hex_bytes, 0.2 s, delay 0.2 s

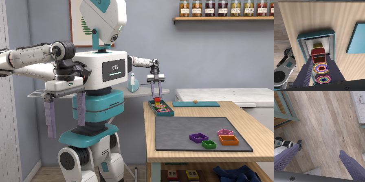R -234 322 931, 0 100 0, -50 0 -87, 128. L 145 485 2086, 6 89 -45, 99 0 14, 40. Base. Camera 1418, 0 21 98, 100 1 0

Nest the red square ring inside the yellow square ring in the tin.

800800800800800800000846805882800800800B72800800800
